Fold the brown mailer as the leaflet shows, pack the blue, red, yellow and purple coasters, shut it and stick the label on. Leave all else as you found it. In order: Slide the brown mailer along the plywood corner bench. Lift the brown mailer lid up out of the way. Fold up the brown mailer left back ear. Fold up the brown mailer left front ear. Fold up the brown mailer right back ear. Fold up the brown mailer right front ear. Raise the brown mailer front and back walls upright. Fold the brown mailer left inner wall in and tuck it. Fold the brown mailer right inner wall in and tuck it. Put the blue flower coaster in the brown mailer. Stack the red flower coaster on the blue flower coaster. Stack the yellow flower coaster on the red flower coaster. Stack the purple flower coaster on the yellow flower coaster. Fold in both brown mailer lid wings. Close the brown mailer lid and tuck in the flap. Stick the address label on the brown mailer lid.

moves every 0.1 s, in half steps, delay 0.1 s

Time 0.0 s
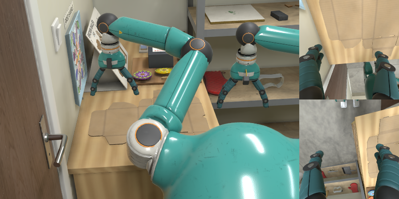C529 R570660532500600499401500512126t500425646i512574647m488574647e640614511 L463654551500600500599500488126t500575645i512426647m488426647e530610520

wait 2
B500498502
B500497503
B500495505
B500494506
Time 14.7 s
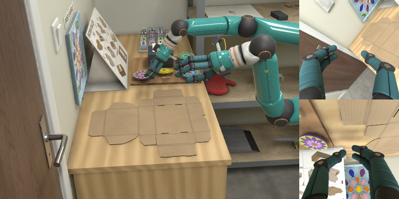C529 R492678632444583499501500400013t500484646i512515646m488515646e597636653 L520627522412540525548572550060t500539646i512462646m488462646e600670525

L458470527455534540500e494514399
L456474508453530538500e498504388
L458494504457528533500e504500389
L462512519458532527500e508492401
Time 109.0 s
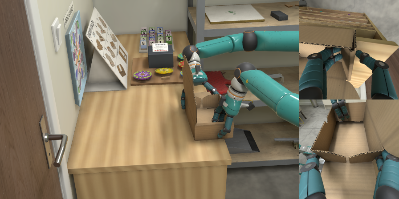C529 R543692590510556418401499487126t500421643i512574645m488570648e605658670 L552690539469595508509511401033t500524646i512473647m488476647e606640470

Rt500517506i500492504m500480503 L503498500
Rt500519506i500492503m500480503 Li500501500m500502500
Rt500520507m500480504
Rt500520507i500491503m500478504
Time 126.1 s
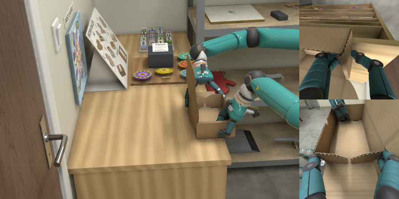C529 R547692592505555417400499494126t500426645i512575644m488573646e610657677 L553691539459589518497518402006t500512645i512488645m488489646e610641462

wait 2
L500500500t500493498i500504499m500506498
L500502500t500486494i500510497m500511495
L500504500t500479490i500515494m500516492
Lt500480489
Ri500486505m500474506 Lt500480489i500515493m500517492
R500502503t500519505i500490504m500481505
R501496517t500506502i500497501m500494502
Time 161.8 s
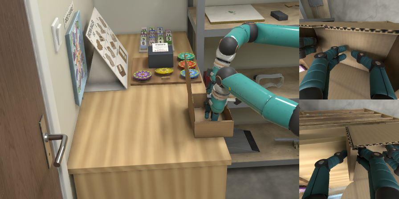C529 R550694596469594487507489401004t500489643i512510644m488510644e603648668 L548693562485591538497538408012t500515644i512485647m488486646e600646480

L501436492500500500500t500522504
L502414486504500502500t500501500i500499500m500498500
R503512500 L507412467505502504500t500483497e515460471
R504512499 L513422445505502506500t500493497e530460447
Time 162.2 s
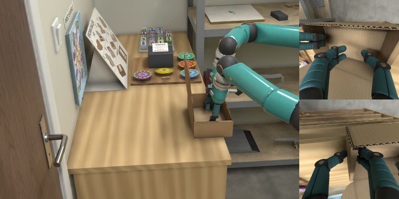C529 R550694595469594487507488401004t500489643i512510644m488510644e603648668 L548678559485591539497539408035t500537649i512485647m488485646e602638477

R508512497 L521436421507502512500t500491497i500497500m500498500
R512512493 L526448405508502517500t500493498i500495500m500496500
R514512492 L530464394507502520500i500496500
R512512493500502497500 L533472392509504521500t500498499i500495500m500495500
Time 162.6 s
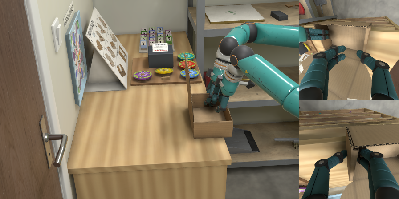C529 R551694594468594487507488401004t500489643i512510644m488510644e603648668 L553664541476587544491543410025t500524646i512482647m488482646e615634458

R514512495 L536480389507504522500e607490406
R514512495 L534484396507504522500e612484420
L520490437505502514500
R504512499 L505496481
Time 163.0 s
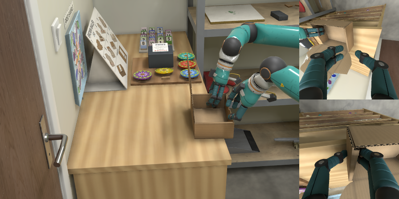C529 R553693593468594488506489401004t500489643i512511644m488510644e603648668 L560659518462579549481545413029t500524645i512478647m488478646e636632441

hold
hold
hold
hold
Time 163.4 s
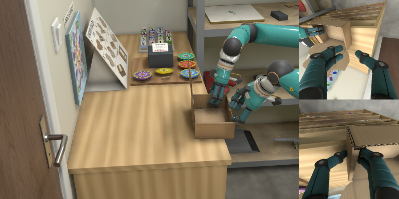C529 R553694593468594487506489401004t500489643i512511644m488510644e603648668 L560659518462579549481545413029t500524645i512478647m488478646e636632441

L500500500
L502500499
hold
Rt500518491i500490497m500486494
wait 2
B504499500
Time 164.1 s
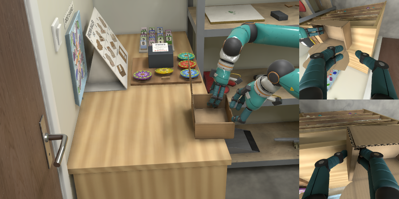C529 R553694593468594487506489401004t500489643i512511645m488510644e603648668 L561659517462579549481545413029t500524645i512478647m488478646e636632441

B514495500
B528489500
B542485500
B550482500
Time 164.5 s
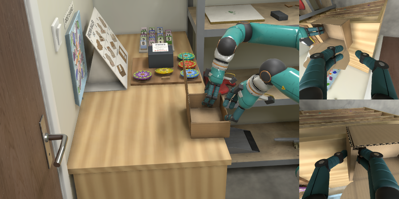C529 R543694597468594487506489401004t500490643i512511645m488510644e592648671 L550659521462578549481545413029t500524645i512478647m488478646e625632445

B552481500
B548483500
B539486499
B527490499
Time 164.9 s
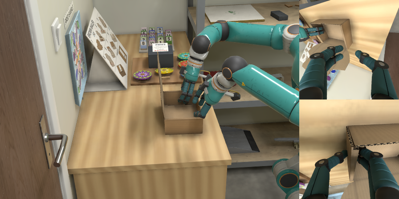C529 R521694604469594487506488401004t500490643i512511645m488510644e571648679 L528659529463579549481545413029t500524645i512478647m488478646e604632452

B512495500
hold
hold
hold
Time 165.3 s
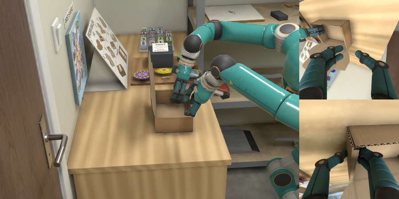C529 R518694605468594488506489401004t500490643i512511645m488510644e568648680 L526659529462579549481545413029t500524645i512478647m488478646e601632453

hold
hold
hold
R500504500500500500500
R500508500t500513494i500492497m500488495
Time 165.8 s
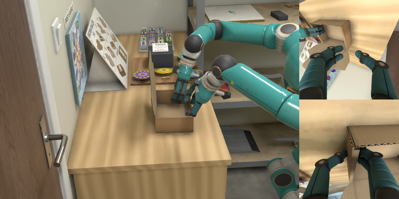C529 R518693605468594488505489401004t500490643i512511645m488510644e568648680 L525659530462579549481545413029t500524645i512478647m488478646e601632453

Rt500505498i500497499m500496499
Rt500499500i500501500m500501500
Rt500498500i500502500m500502500
Rt500497500i500503500m500503500
Rt500497500i500503500m500503500
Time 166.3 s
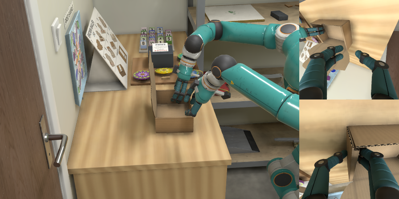C529 R518694605468594488505489401008t500488644i512513646m488512645e568648680 L525659530462579549481545413029t500524645i512478647m488478646e601632453

hold
Rt500498500i500502500
Rt500497501i500503501m500502501
Rt500496501m500503501
hold
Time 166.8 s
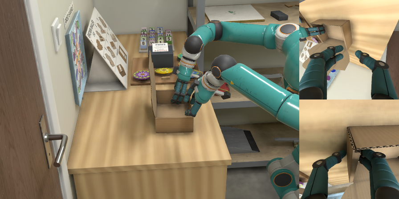C529 R518695605468594487506489401016t500483644i512517646m488516645e568649680 L525659530462579549481545413029t500524645i512478647m488478646e601632453

Rt500497501i500502500m500503501
hold
Ri500501500
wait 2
R503498500
hold
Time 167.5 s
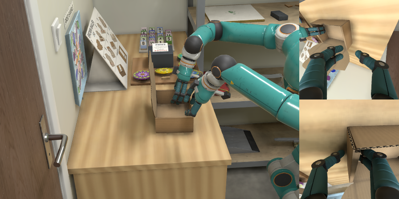C529 R519694605469594487506489401021t500481645i512519646m488519646e568649680 L525659530462579549481545413029t500524645i512478647m488478646e601632453

R501500502
hold
hold
R497472500499502486500
R496446501495504471500
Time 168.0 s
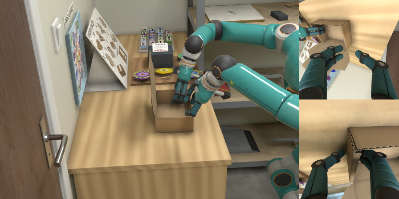C529 R519694606470595488505489401021t500480645i512519646m488519646e567647679 L525659530462579549481545413029t500524645i512478647m488478646e601632453

R497444502483500471500t500503499i500498499m500498499
R496456505470496477500t500503500i500497500m500497500
R496464511457494483500t500503499i500497499m500497499
R496472511452494486500t500509497i500493498m500493498
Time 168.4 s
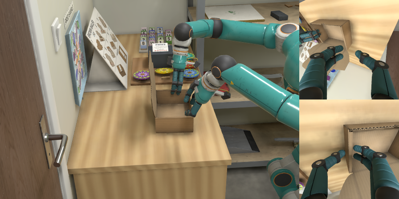C529 R518682606489595471502471404017t500483645i512517646m488517646e569647682 L525659530462579549481545413029t500524645i512478647m488478646e601632453

R496486511468498494500t500501500i500499500m500499500
R498500507489500498500t500505498i500497499m500497499
R501506504t500497503i500501502m500501502
R499508506t500501500i500499500m500499500
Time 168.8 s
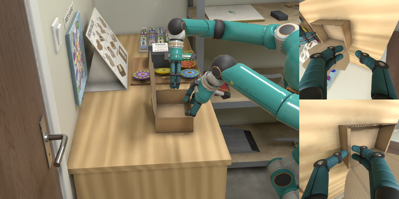C529 R518680607493588453502453412009t500487643i512514645m488513645e572650686 L525659530462579549481545413029t500524645i512478647m488478646e601632453

R499514506t500505498i500496499m500496499
R501520504t500499501i500500501m500500501
R501522504i500501501m500501501
R499530506
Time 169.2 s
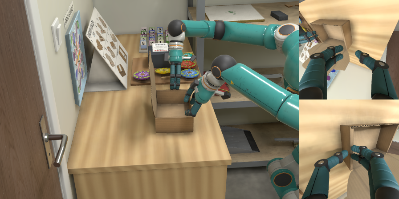C529 R518682608493588453502453412008t500488644i512514646m488513646e572651687 L525659530462579549481545413029t500524645i512478647m488478646e601632453

Ri500499501m500501500
R501526502t500499500
R500524500i500496501
Rm500498500
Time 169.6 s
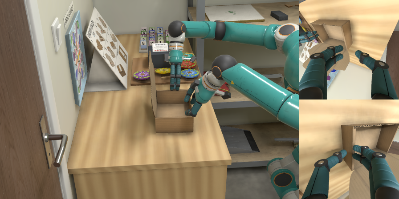C529 R518683609492587452502452412014t500485646i512517646m488516646e573652688 L526659530462579549481545413029t500524645i512478647m488478646e601632453

R500518500t500494500i500500501m500503500
R500496503509500498500i500502501m500504500
R499470506514502499500i500501500m500504500e493468490
R502448509524504502500t500490500i500510500m500511500
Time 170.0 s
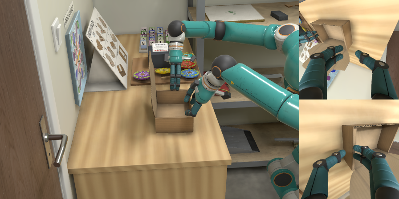C529 R518682609493588453502454411020t500481646i512518647m488518647e572651687 L525659530462579549481545413029t500524645i512478647m488478646e601632453

R507442515536508501500t500497500i500504499m500503500
R517458529538518491500t500490500i500511500m500510500
R528478547537528482500t500497500i500503500m500502500
R535496566532536476500t500489500i500511500m500510500
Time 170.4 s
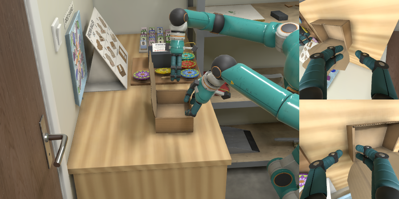C529 R519672614493597475494475403033t500474646i512525647m488525647e569640682 L525659529462579549481545413029t500524645i512478647m488478646e601632453

R541504580525540473500t500497500i500503500m500503500e521466524 Le500502500
R539508591519536478500t500490500i500510500m500510500e534472545
R535510599511530484500t500485500i500516500m500516500e548486559
R532514604504526492500t500477500i500523500m500524500
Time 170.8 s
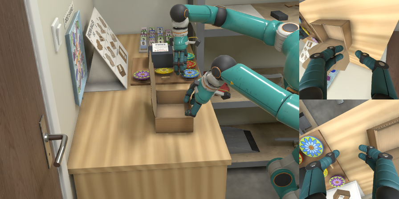C529 R528672631506600494465497406049t500466646i512532647m488532647e573634687 L525659530463579549481545413029t500524645i512478647m488478646e601632453

R530516608500524497500t500480500i500520500m500520500
R527512608500522500500
R526512601500520500500
R517508562500512500500i500502499
